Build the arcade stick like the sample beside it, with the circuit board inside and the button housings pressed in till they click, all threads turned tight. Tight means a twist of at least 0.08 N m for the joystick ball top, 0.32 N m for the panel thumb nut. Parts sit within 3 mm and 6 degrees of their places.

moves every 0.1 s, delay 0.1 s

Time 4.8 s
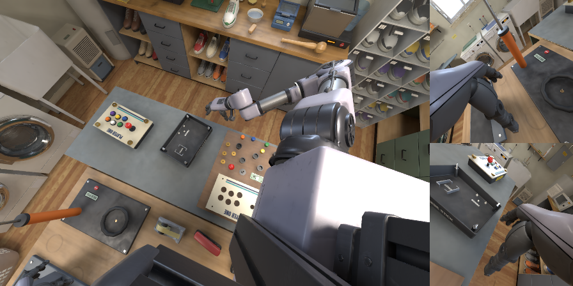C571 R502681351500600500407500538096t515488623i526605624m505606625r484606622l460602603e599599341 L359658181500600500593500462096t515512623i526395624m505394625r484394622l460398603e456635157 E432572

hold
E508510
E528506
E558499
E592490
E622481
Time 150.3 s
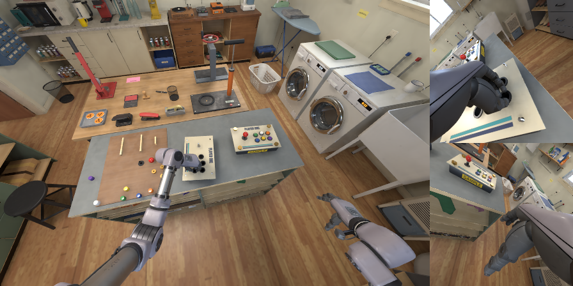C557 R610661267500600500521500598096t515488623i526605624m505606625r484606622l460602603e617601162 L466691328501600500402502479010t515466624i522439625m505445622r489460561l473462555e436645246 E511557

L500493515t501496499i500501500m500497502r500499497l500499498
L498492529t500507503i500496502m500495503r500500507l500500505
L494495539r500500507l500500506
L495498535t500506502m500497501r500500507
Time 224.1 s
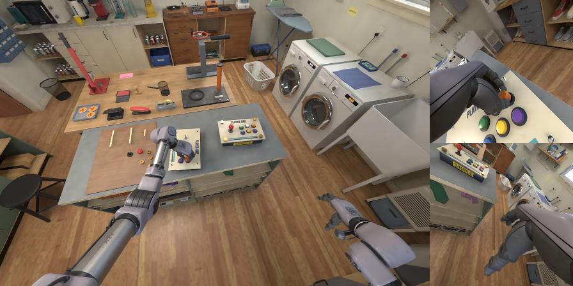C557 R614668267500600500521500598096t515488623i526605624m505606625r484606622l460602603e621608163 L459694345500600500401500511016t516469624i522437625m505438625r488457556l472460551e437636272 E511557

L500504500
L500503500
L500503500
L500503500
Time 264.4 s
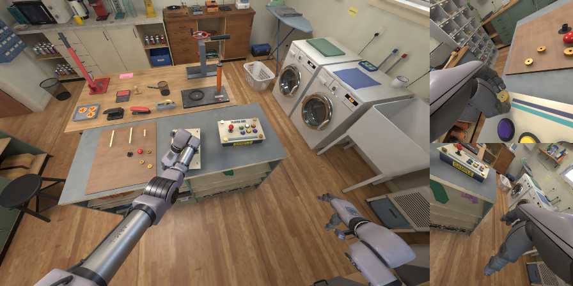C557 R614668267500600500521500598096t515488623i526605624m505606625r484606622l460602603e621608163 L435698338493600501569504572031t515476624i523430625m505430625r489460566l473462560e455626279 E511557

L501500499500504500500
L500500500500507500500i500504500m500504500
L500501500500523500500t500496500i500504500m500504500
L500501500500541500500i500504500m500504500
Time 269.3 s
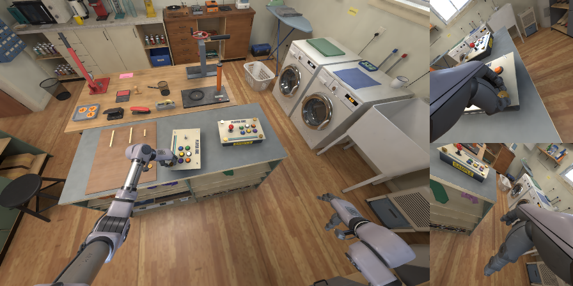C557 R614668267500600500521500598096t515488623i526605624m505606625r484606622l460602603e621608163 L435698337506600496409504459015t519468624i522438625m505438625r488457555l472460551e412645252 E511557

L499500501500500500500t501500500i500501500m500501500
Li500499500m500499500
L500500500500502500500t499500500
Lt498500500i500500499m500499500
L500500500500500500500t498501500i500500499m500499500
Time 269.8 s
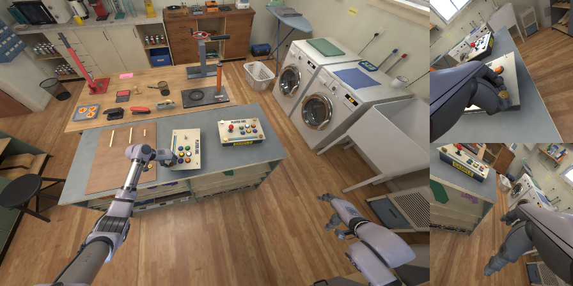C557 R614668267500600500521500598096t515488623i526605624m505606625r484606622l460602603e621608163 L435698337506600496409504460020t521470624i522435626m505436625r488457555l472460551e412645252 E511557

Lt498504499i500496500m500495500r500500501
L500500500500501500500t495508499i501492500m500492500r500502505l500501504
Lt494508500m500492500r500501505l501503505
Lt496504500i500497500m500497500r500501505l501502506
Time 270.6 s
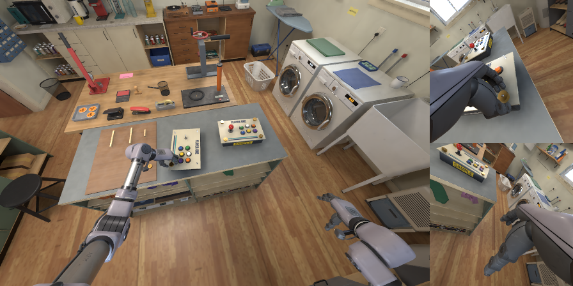C557 R614668267500600500521500598096t515488623i526605624m505606625r484606622l460602603e621608163 L435698337506600496408504461034t515478624i523429625m505429625r489459564l473462558e412645252 E511557

L497482500l500500501
L485480501500500501500
L466488502501500502500
L451499503501500503500m500500499
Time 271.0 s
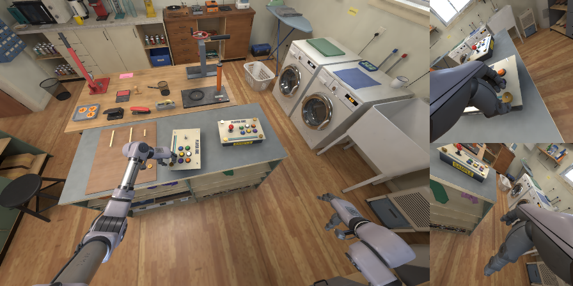C557 R614668267500600500521500598096t515488623i526605624m505606625r484606622l460602603e621608163 L433693337506600496408504461033t515477625i523429625m505429626r489460566l473462559e409644252 E511557

L445508504501500503500
L449512504502499502500
L451513503502499502500
L459514503501500502500
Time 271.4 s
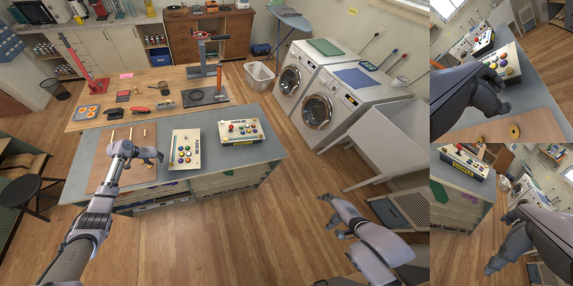C557 R614668267500600500521500598096t515488623i526605624m505606625r484606622l460602603e621608163 L409696339502600499408501460033t515477625i523429625m505429625r489460566l473462559e397636255 E511557

L473516502501500502500
L485514501
L494508500
hold
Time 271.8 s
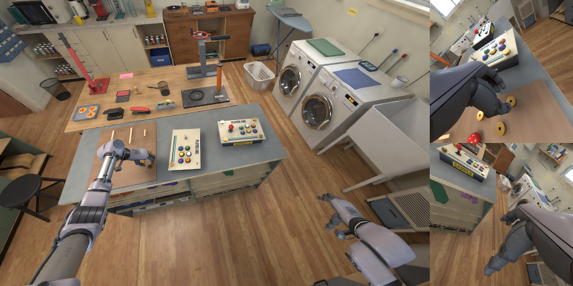C557 R614668267500600500521500598096t515488623i526605624m505606625r484606622l460602603e621608163 L399701340500600500408500460033t515477625i523429625m505429625r489460566l473462559e397634259 E511557

hold
hold
L500509500
L500517499
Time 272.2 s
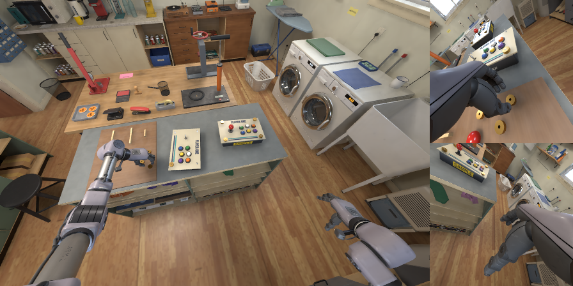C557 R614668267500600500521500598096t515488623i526605624m505606625r484606622l460602603e621608163 L398702340500600500408500460033t515477625i523429625m505429625r489460566l473462559e397633259 E511557

L501519499
L500516500
L500511501
L500507500
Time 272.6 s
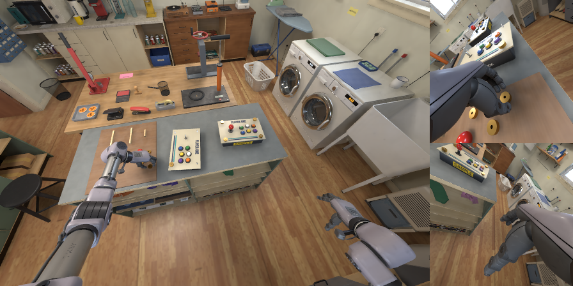C557 R614668267500600500521500598096t515488623i526605624m505606625r484606622l460602603e621608163 L399709340500600500408500460033t515477625i523429625m505429625r489460566l473462559e401633263 E511557

hold
hold
hold
Lt500496500i500502500m500503500
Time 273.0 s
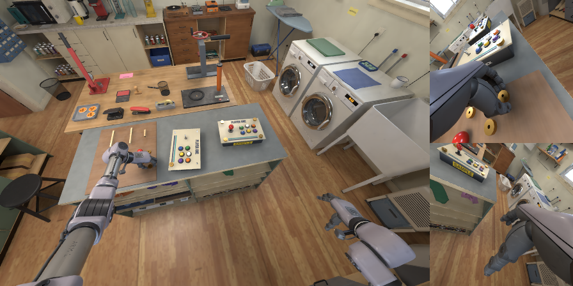C557 R614668267500600500521500598096t515488623i526605624m505606625r484606622l460602603e621608163 L399710340500600500408500460033t515477625i523429625m505429625r489460566l473462559e402633264 E511557

L500500500500499500500t500494500i500504500m500504500
L500500500500498500500m500504500
Lt500495500i500504500m500504500
L500500500500499500500t500495500i500504500m500504500
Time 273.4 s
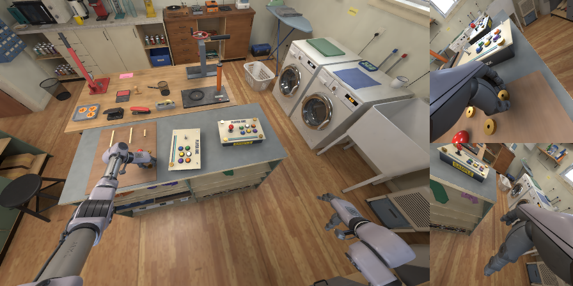C557 R614668267500600500521500598096t515488623i526605624m505606625r484606622l460602603e621608163 L399710340500600500409500458024t515472625i522433625m505433625r489460566l473462559e401633263 E511557

L500500501500498500500t500495500i500504500m500504500
Lt500499499i500501500m500501500
L500501500500499500500t500491497i500503499m500503498r500500499l500500499
L500501499500499500500t501484495i499507498m500506497r500500497l500500497
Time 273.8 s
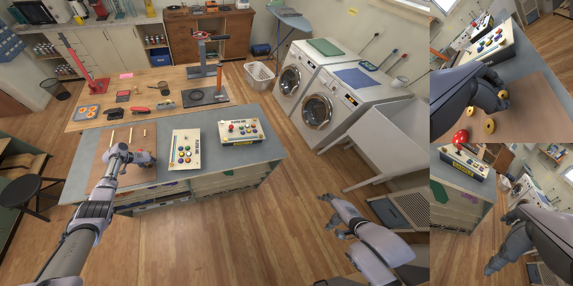C557 R614668267500600500521500598096t515488623i526605624m505606625r484606622l460602603e621608163 L399710340500600500410500457021t515471625i522435625m505435625r489460566l473462559e401633262 E511557

L500500499500498500500t502479493i499509497m500509496
L500500500500498500500r500500497
L500498501i499509497r500500497l500500498
L500488501500499500500t502482494l500500498
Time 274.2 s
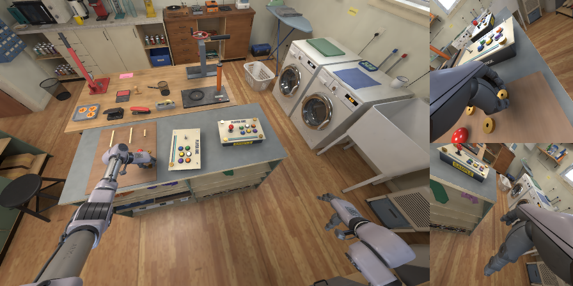C557 R614668267500600500521500598096t515488623i526605624m505606625r484606622l460602603e621608163 L398711340500600500411500454018t515468624i522435625m505435625r489460562l473462557e401634261 E511557

L500475500r500500497l500500498
L499464499r500499497l500500498
L500459500
L500464500m500510497r500499498l500499498
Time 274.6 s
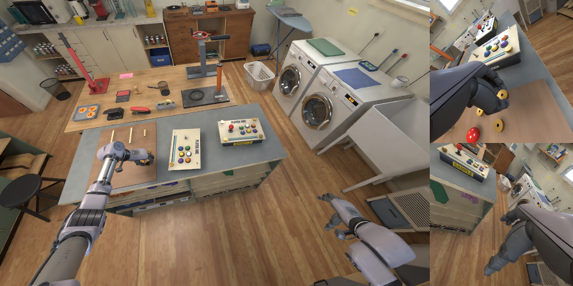C557 R614668267500600500521500598096t515488623i526605624m505606625r484606622l460602603e621608163 L398697340499600500411499454018t515469624i522435625m505435625r488459558l473462554e394634255 E511557

L501472500
L501485499r500499498l500499498
L500495500
hold
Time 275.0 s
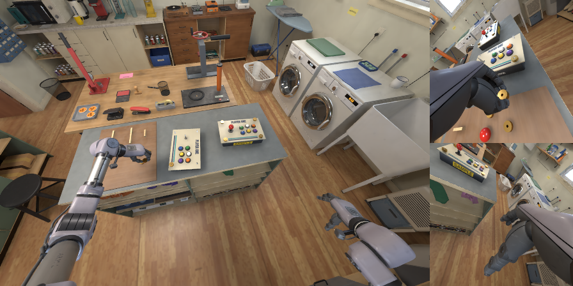C557 R614668267500600500521500598096t515488623i526605624m505606625r484606622l460602603e621608163 L399690340499600500411499454018t515469624i522435625m505435625r488458556l473461552e391633253 E511557

Ll500499499
B500499500
B502492500
B506478500
B510463500
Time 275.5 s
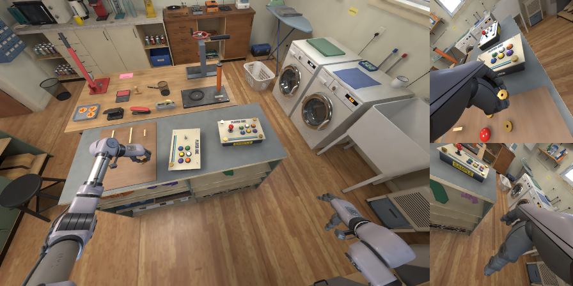C557 R614669267500600500521500598096t515488623i526605624m505606625r484606622l460602603e621608163 L399689340500600500411499454018t515469624i522435625m505435625r488458556l472460551e391633253 E511557

B513451501
L502500500 B515446501
B515445501
B514449500
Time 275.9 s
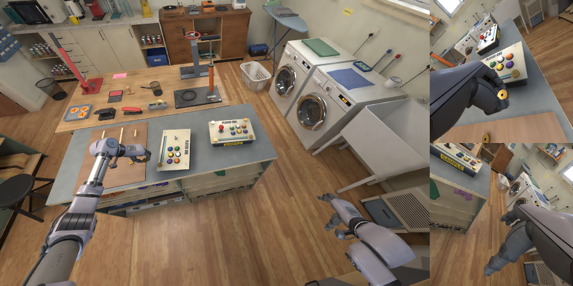C558 R621668269500600500520500598096t515488623i526605624m505606625r484606622l460602603e632608164 L405689340500600500412500453018t515469624i522435625m505435625r488458556l472460551e401632253 E511557

B511460500
B507474500
hold
hold
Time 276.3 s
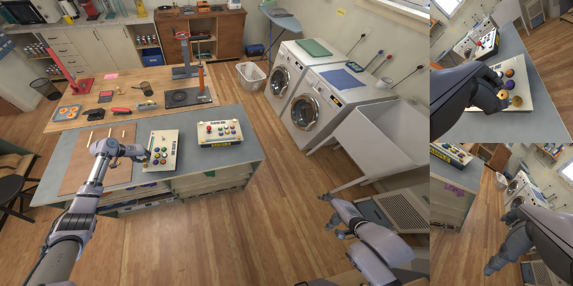C558 R612665271500600500518500598096t515488623i526605624m505606625r484606622l460602603e621605166 L395686338500600500413500452018t515469624i522435625m505435625r488458556l472460551e389630250 E511557

hold
hold
hold
hold
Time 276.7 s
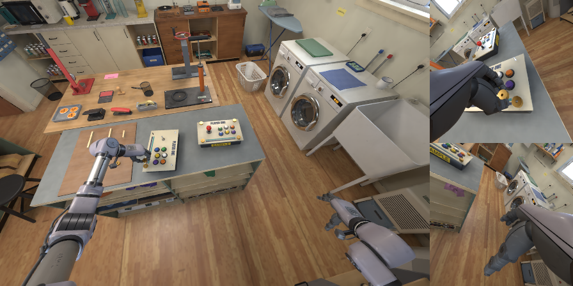C557 R616665269500600500520500598096t515488623i526605624m505606625r484606622l460602603e624605165 L400686340500600500412500453018t515469624i522435625m505435625r488458556l472460551e393630252 E511557

L505500500500486500500
L511500499500471500500
L515501497500464500500
L515500499501464500500
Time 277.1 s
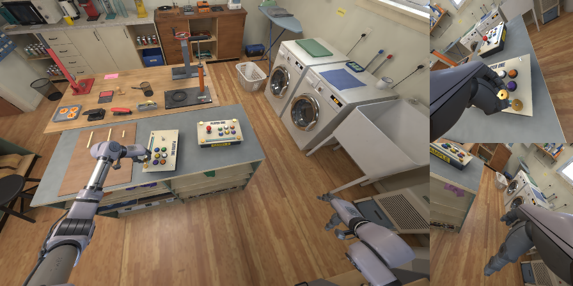C558 R611665270500600500518500598096t515488623i526605624m505606625r484606622l460602603e620605166 L395686338499600499424499436018t515469624i522435625m505435625r488458556l472460551e387632245 E511557

L515500500501464500500
L515500499501464499500
L515500499501463499500
L514501499500464500500
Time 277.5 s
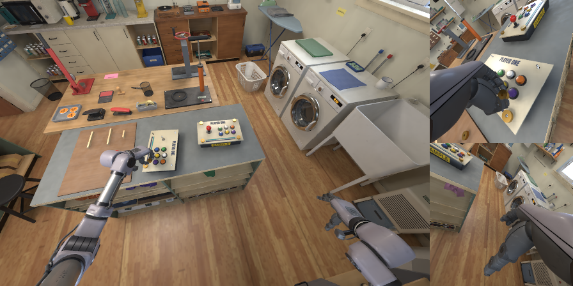C557 R616665269500600500520500598096t515488623i526605624m505606625r484606622l460602603e624605165 L408686339500600500465500406018t515469624i522435625m505435625r488458556l472460551e397640236 E511557

L514501499500464500500t503482494m500510495r500499500
L515501499500463500500
L514501499500464501500
L514501500499464501500
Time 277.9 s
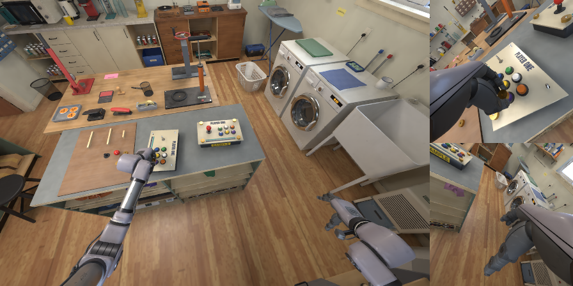C557 R616666271500600500520500598096t515488623i526605624m505606625r484606622l460602603e624606166 L414688341501600500517500401018t516469624i522435625m505436625r488457556l472460551e413650235 E511557

L514501500499464500500
L515501500499464500500
L515501499499464501500
L514501499499464501500
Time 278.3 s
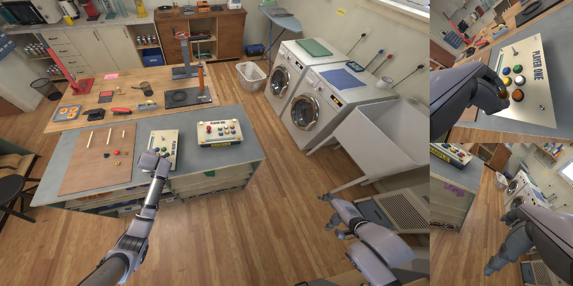C557 R616665269500600500520500598096t515488623i526605624m505606625r484606622l460602603e624605165 L419687338501600500564500423018t516469624i522435625m505436624r488457556l472460551e432651238 E511557

L514501499499463500500
L514501499499464500500
L514501500499465500500
L514501500499464500500
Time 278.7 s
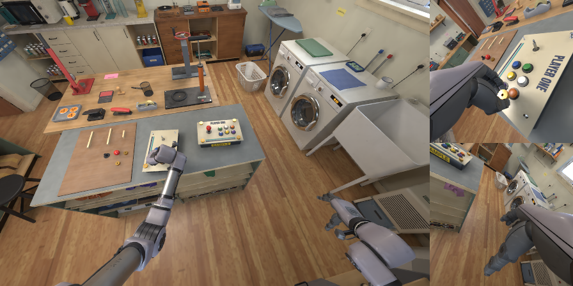C557 R616666271500600500520500598096t515488623i526605624m505606625r484606622l460602603e624606166 L426688340500600500596500471018t516469624i522435625m505436624r488457556l472460551e448648253 E511557

L514500500500464500500
L514500499500464500500
L514500499499464500500t500482494
L514500500499465500500
